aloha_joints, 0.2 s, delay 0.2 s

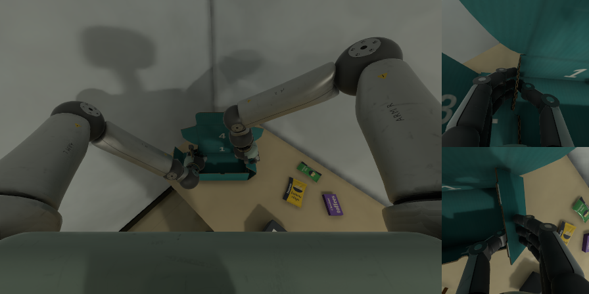R joints 95 10 -126 103 -69 -13 -87, 487 -120 128, 20 -25 -95, -3 -97 25, 5, tips 0 -14 146, 23 5 147, 0 8 147, -23 12 148. L joints 76 20 -142 101 2 -70 -133, 545 118 44, 79 -1 -61, 1 -100 2, 0, tips 0 8 144, 23 -5 145, 0 -6 146, -23 -8 147. Torso joints 820. Base. Head 0 57. Camera 123 2 773, 54 0 -84, 0 -100 0
[1.327, 0.355, -2.485, 1.762, 0.038, -1.219, -2.317, 0.00, 0.000, 0.008, 0.144, 0.023, -0.005, 0.145, 0.000, -0.006, 0.146, -0.023, -0.008, 0.147, 1.667, 0.175, -2.205, 1.791, -1.206, -0.231, -1.523, 0.04, 0.000, -0.014, 0.146, 0.023, 0.005, 0.147, 0.000, 0.008, 0.147, -0.023, 0.012, 0.148, 0.820, 0.000, 0.000, 0.000, 0.000, 0.995]

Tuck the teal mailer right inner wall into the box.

[1.319, 0.323, -2.534, 1.747, 0.075, -1.232, -2.308, 0.00, 0.000, -0.014, 0.132, 0.023, 0.007, 0.140, 0.000, 0.005, 0.140, -0.023, 0.004, 0.141, 1.731, 0.692, -2.235, 2.010, -0.832, -0.266, -1.951, 0.11, 0.000, -0.020, 0.144, 0.023, 0.014, 0.147, 0.000, 0.015, 0.146, -0.023, 0.018, 0.147, 0.819, 0.000, 0.000, 0.000, 0.000, 0.994]
